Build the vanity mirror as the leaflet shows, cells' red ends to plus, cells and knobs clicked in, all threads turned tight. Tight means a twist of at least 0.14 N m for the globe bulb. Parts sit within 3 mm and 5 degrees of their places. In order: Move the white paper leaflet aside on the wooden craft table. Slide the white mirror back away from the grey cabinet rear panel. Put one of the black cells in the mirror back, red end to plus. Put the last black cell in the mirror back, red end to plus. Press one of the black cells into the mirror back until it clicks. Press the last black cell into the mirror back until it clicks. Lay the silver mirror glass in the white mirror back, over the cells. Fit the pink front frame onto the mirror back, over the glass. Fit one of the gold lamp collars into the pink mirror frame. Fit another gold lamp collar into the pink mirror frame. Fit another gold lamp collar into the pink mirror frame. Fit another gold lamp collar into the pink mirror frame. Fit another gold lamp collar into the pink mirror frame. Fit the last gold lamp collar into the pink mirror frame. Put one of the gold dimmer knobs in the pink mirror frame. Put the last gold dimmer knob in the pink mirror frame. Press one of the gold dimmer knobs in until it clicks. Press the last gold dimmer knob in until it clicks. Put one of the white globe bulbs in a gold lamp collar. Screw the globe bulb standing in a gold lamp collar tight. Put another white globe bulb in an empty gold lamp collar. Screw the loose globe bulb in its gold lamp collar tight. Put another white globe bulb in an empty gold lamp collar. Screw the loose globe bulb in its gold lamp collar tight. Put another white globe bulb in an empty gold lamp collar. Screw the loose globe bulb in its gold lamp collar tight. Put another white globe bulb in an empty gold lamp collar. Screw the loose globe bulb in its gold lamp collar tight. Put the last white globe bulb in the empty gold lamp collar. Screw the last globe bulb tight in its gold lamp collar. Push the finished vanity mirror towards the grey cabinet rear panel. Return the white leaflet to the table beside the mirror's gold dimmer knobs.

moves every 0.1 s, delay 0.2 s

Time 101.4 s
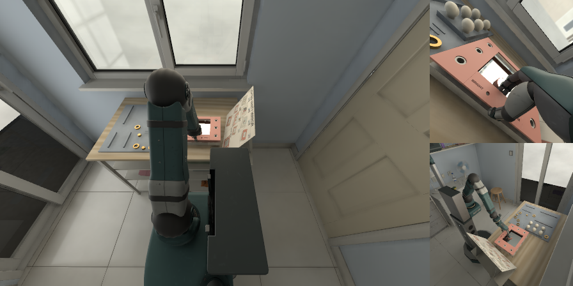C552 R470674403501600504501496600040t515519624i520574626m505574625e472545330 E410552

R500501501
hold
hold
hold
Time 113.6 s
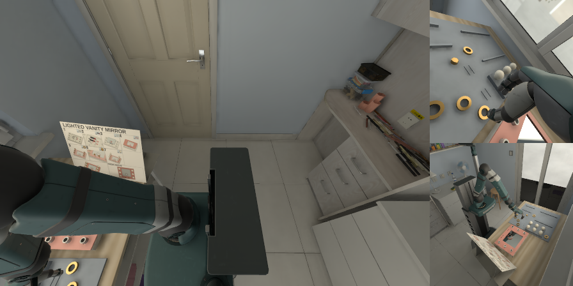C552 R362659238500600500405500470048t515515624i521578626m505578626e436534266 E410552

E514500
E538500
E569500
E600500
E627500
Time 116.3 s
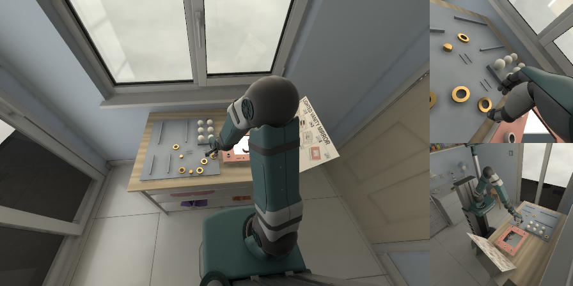C552 R498670374500600500467500594048t515515624i521578626m505578626e525539309 E495552

R500500500
hold
R501500500
hold
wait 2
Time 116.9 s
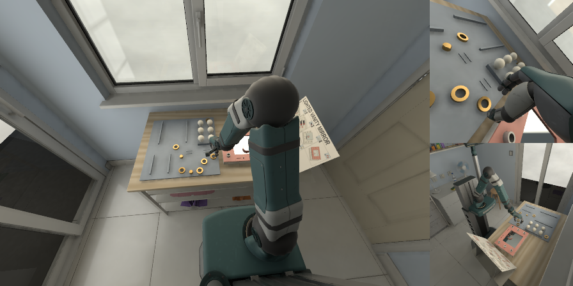C552 R499670374500600500467500594048t515515624i521578626m505578626e525539309 E495552

R497511499500499500500
R495521499500498500500
R495523499
R496519499500499500500t500505500i500494500m500494500
R498517499
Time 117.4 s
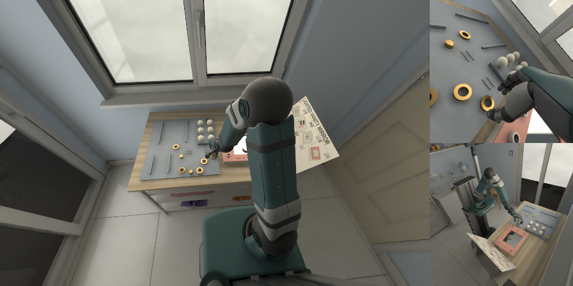C552 R498675373500600500465500594048t515515624i521578626m505578626e523543314 E495552

R499515500i500493500m500494500
R500508500t500504500i500493500m499494500
Rt500504500i500493500m499494500
Rt500504500i500492500m500494500
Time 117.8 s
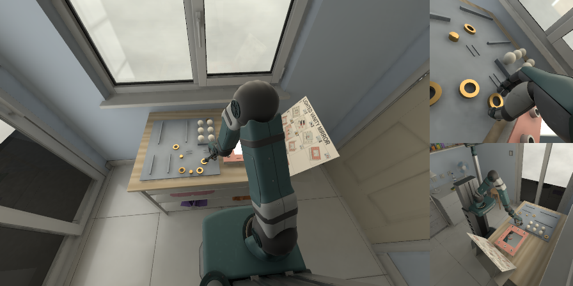C552 R497682373500600500465500594036t515520624i521571626m505571626e521547319 E495552

R500500500t500501499i500497499m500499499
Rt500506499i500496498m500499499
Rt500511498i500494498m500498499
R501497500t501513498i500493498m500497499
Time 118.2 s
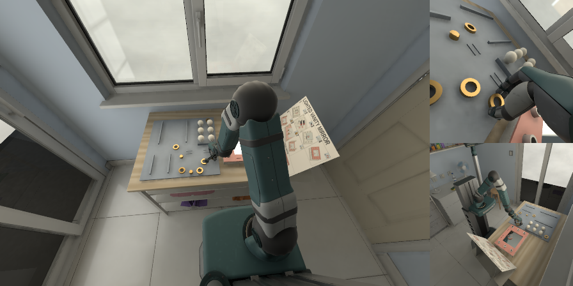C552 R497682373500600500465500594032t515520624i521567626m504567625e521547319 E495552

R502482500
R505466500500501500500i500492498m500496499
R517464498500504500500
R531473498500507500500
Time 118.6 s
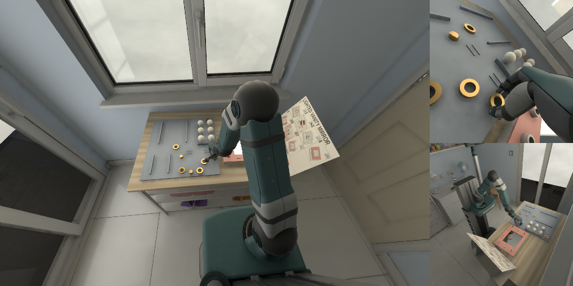C552 R498675373500600500465500594030t515521624i521567626m504567625e524542313 E495552

R541487498500510500500
R545498498500511500500
R542503498500510500500
R536503498500509500500
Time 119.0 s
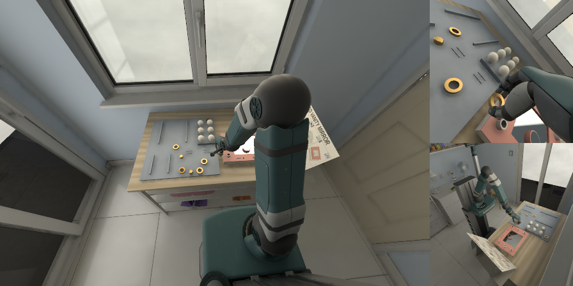C552 R510668372500600500476500597030t515521624i521567626m504567625e531537307 E495552

R523501500
R510501500500502499500
hold
hold
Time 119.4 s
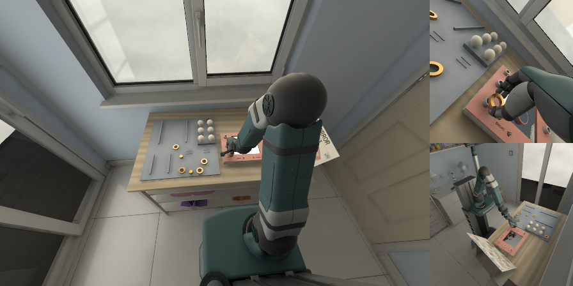C552 R522669372500600500486500599030t515521624i521567626m504567625e535536307 E495552

hold
hold
R495501500499498499500
R490503499499496499500
R490505499499496499500
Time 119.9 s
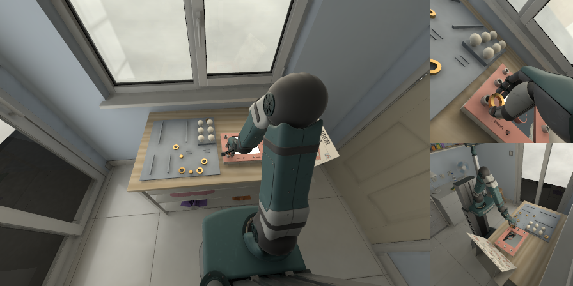C552 R522669372500600500486500599030t515521624i521567626m504567625e535537307 E495552

R493506500500497499500
R496507500500498499500
R498507500
R499509500
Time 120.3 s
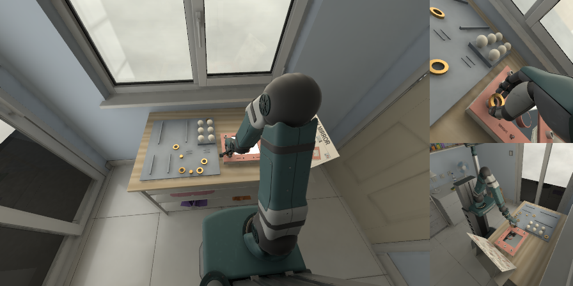C552 R519671372502600499481501598030t515521624i521567626m504567625e533538309 E495552

R500511500t502508499i499495499m501497499
R500508500t500502500i499500500m500499500
Rt499498500i500503500m500501500
Rt499494500i501505500m500503500
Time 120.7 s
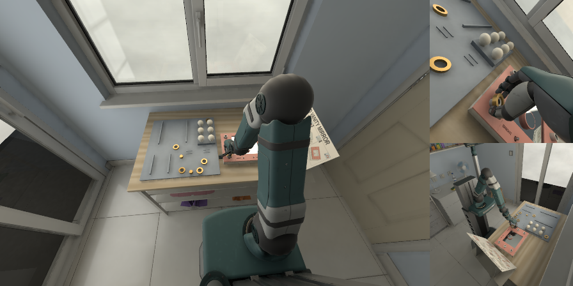C552 R519674372502600499480501598029t516522624i521565625m504567625e533540312 E495552

R501500500t499492500i501507500m500506500
R501500500t500496500i500509500m500508500
R500500500t500499500
hold
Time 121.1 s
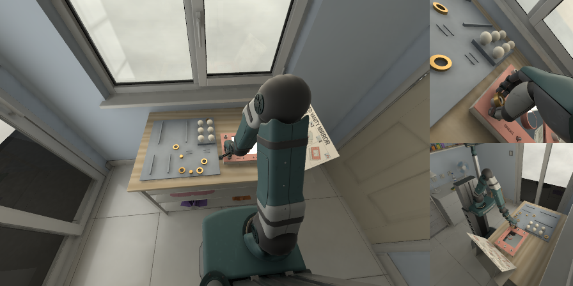C552 R519675372502600499481501598039t515518624i522571625m504572626e532540313 E495552

Ri500501500
hold
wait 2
R501499501496501500500
R501498502492502500500
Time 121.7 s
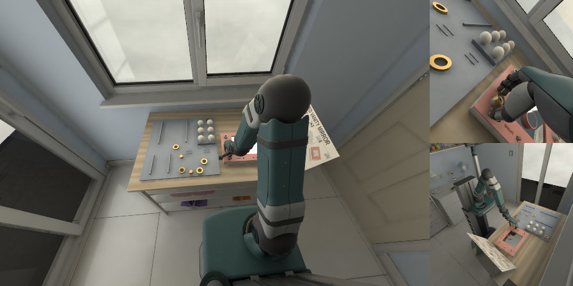C552 R519675372502600499481501598044t515517624i521576625m504576626e532540313 E495552

R501497502490503500500
R501498502490503500500
R501498502490503500500
R501498502490503500500
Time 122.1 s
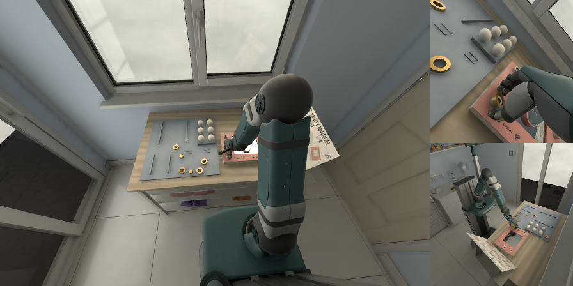C552 R519674372502599486484514598044t515517624i521576625m504576626e533540312 E495552

R501498502490503500500
R501498502491503500500
hold
R500500501498500500500
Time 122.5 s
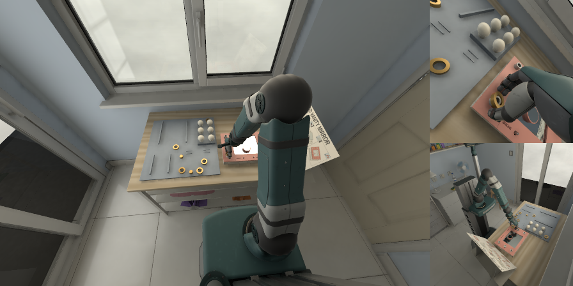C552 R519673372501596472489528595044t515517624i521576625m504576626e533540313 E495552

R500500500
Rt500505500i500496500m500494500
hold
Rt500505500i500496500m500494500
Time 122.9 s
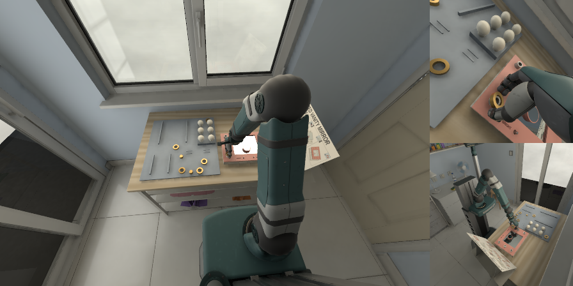C552 R519673372502596470489530595042t515518624i521575625m504575626e533541313 E495552

Rt500504500i500496500m500494500
Rt500504500i500496500m500494500
Rt500499500i500496500m500499499
Rt500502500i499500500m500498499
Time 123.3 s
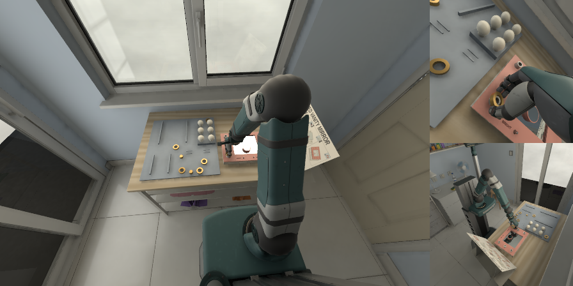C552 R519673372502596471489529595032t515523625i521570625m504569626e533541313 E495552

Rt500506499i499498500m501497499
Rt501511498i500496499m501495499
Rt500508498i500496499m500496499
hold
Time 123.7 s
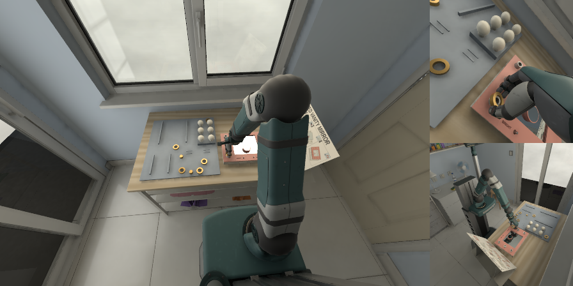C552 R519673372502596471489529595031t515523625i521569625m504569626e533540313 E495552

hold
hold
hold
hold
hold
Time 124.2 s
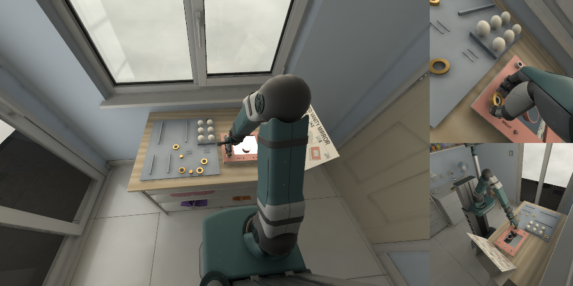C552 R519673372502596470489530595030t515523624i521569625m504568626e533541313 E495552

R500497500503500500500
R500493499505500501500
R501491499506501501500
R502493499507501501500
R503495499509502502500
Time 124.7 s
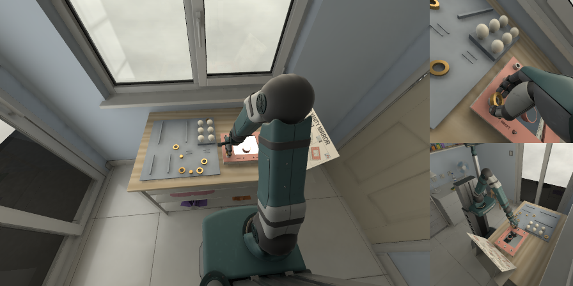C552 R519671372501597476489524597030t515523624i521569625m504568626e533539311 E495552

R504496497510504503500
R505497497510505503500
R506498498510505503500
R506498498510505503500
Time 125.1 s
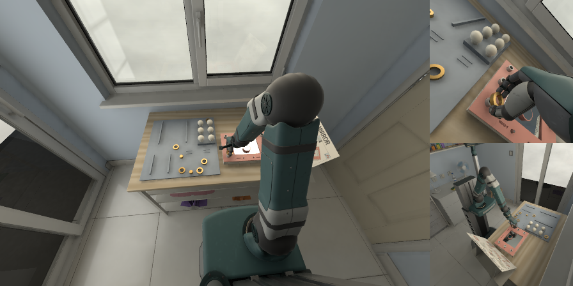C552 R521669372496599490493510599030t515523624i521569625m504568626e535537307 E495552

R505498498509504503500
R503498498506503502500
hold
R501500500
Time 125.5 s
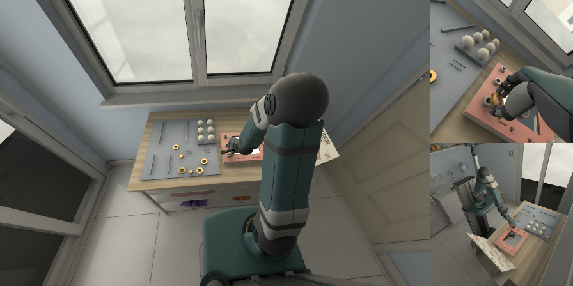C552 R523668372491600502499497600030t515523624i521569625m504568626e535536307 E495552

hold
hold
hold
R498500500501495497500
R496501499503490493500
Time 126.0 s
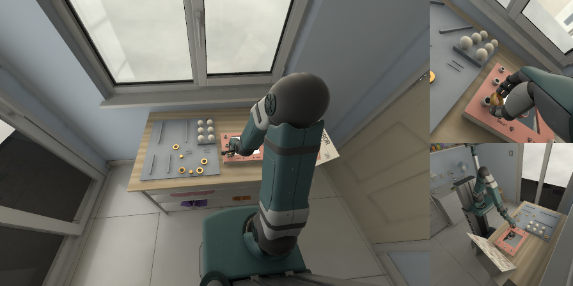C552 R523668372491600503499497600030t515523624i521569625m504568626e536536307 E495552

R495501498504488492500
R495501498503488492500
R495501499503488492500
R495501499504488492500
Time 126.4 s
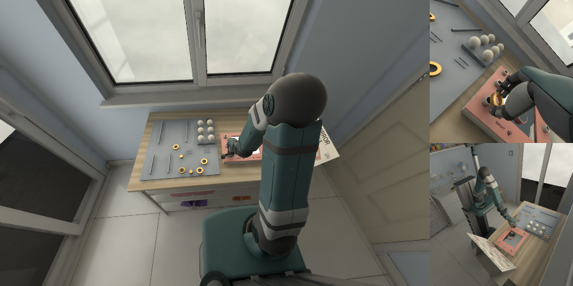C552 R521669371501600507483494598030t515523624i521569625m504568626e534537307 E495552

R495502498504488492500t499507499
R495502498504488492500
R495502498504488491500
R495501498503489492500
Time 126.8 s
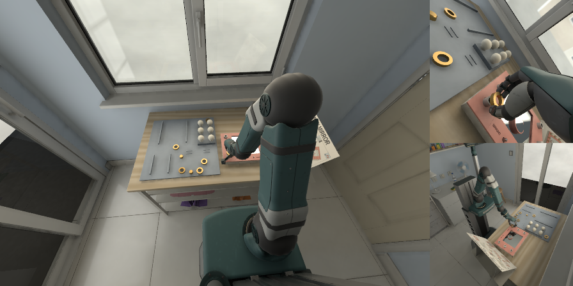C552 R520669371512598514465491593030t515523624i521569625m504568626e533537308 E495552

R496502498502491494500
R497504499502494496500
hold
hold
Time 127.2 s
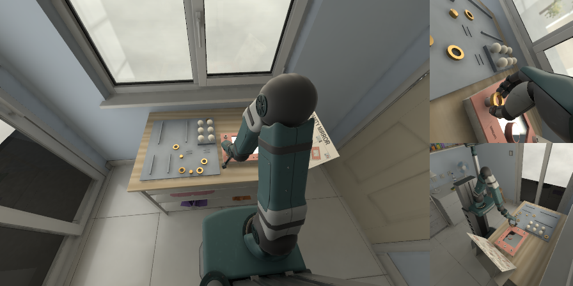C552 R519670370519596520452492587030t515523624i521569625m504568626e532538309 E495552

hold
R500502500
R500505501
R500506501
R500506500
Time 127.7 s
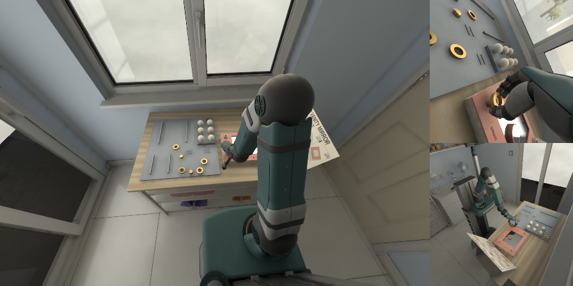C552 R519671370519596520451492587030t515523624i521569625m504568626e531539310 E495552

R500507499
R500508500t500505499i500498500m501497499
R500505500t500502500i500499500m500499500
Rt500499500i500501500m500501500
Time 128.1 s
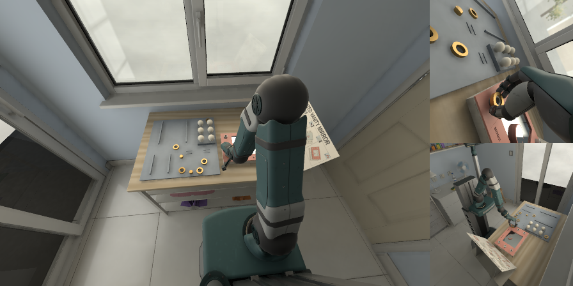C552 R518674370519596520451492587030t515523624i521569625m504568626e531541313 E495552

Rt500497500i500503500m500503500
Rt501494500i500505500m500505500
Rt501493500i500506500m500507499
Rt502493500i500503500m500505499
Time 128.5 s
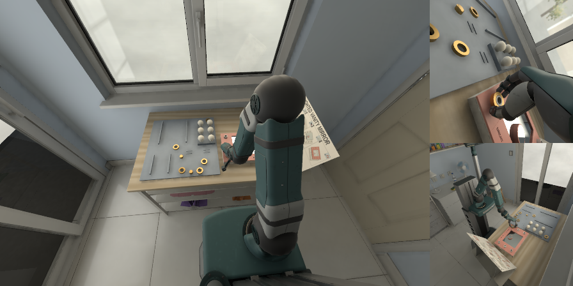C552 R518675371519596520451491587034t514522624i521571625m504571626e531541314 E495552

Rm500502499
Rt502495501
Rt502496501
hold
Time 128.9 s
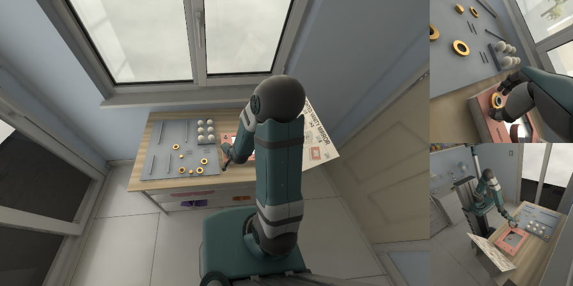C552 R518675371519596520451491587043t514517624i521575625m504576625e531541314 E495552

Rt503496500
hold
R500500499t503494500i500502500m500502500
R497487499
R490474498499500502500t502496501i500502500
R472476495495500506500t499502500
R453487493492501509500t498504500
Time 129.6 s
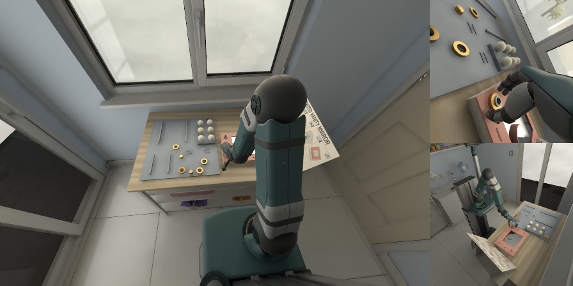C552 R518671370518596520451492587050t517512624i521577625m504578625e531537307 E495552

R443498493490501510500
R442505492490501510500
R450508492491501508500
R461509494494500505500
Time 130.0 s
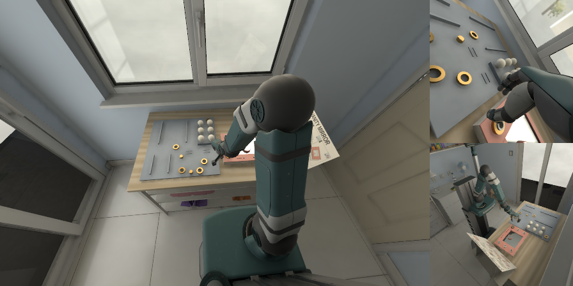C552 R495667367505600506453497588048t515515624i521578625m504578625e525536304 E495552

R478506496497500503500
R491502498
hold
hold
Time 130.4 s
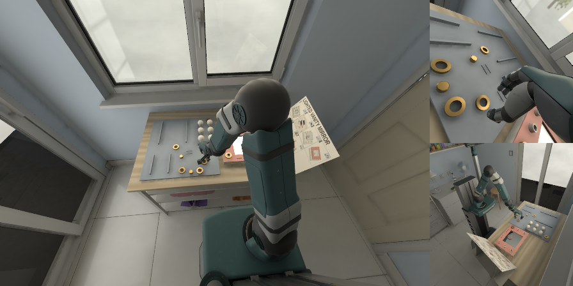C552 R485670365500600500454500589048t515515624i521578625m504578625e520539306 E495552

R497511498500499500500
R495521497
R495523498500499500500
R496519498500499500500t500505500i500495500m500495500
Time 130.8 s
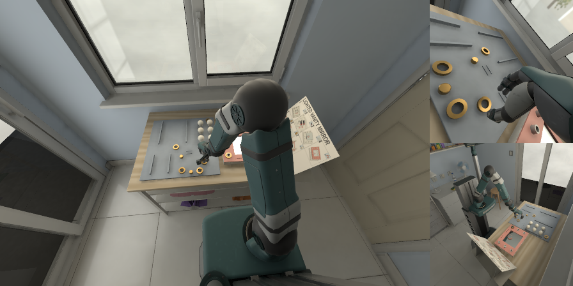C552 R484673364500600500453500588048t515515624i521578625m504578625e518541309 E495552

R498516498
R499514500t500505500i500495500
R500509500t500504500i500495500m500496500
Rt500504500i500495500m500496500
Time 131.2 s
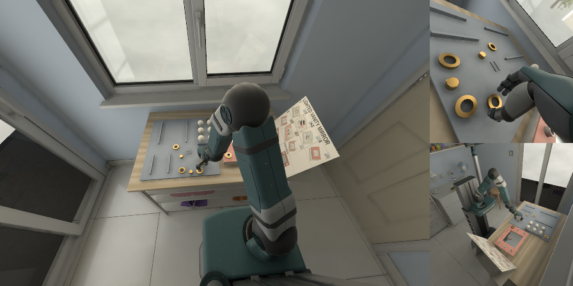C552 R483681364500600500452500588039t515519624i521573625m504574625e514546315 E495552

Rt500504500i500495500m500496500
Rt500499500i500499500m500496500
Rt500501500i500499500m501500500
Rt500506499i500497499m501500500
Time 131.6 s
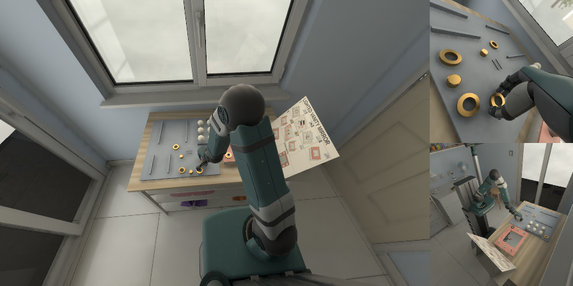C552 R483682364500600500452500588033t515521625i521569626m504570625e514546315 E495552

Rt501511498i500494499m500499500
Rt501509498i500495499m500498499
R501497500i499494499m500497499
R503484502500501500500
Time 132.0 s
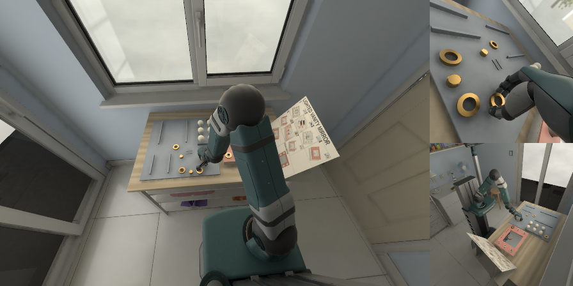C552 R483682364500600500452500588031t515523624i522569626m504570625e514546315 E495552

R508470506500502500500
R523468515500507500500t501509498
R539474525500511500500
R549482533500514500500
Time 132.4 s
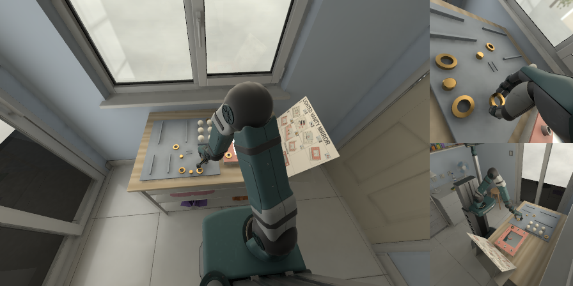C552 R485674366500600500454500589031t515523624i521568626m504570625e520540309 E495552

R553487536500515500500i500493498m500497499
R554492535500515500500t501510498i500492498m500496499
R552496533500513499500
R543504527500510499500t501511498
